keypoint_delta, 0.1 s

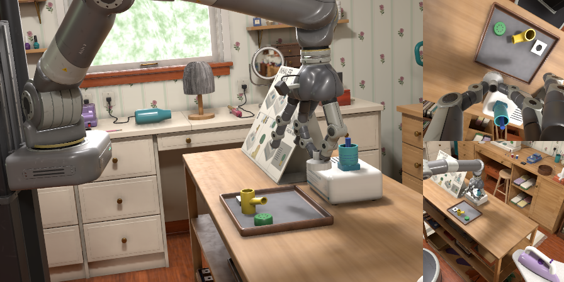R 201 259 1093, -1 100 2, -50 -2 87, 15, tips 0 -21 175, 30 108 170, 0 18 177, -30 102 172. Base. Camera 399, -2 20 98, 100 8 0

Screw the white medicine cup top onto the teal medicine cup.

R532467530493500515503500486t500524489i500493504m500463480r500494503 B500500500
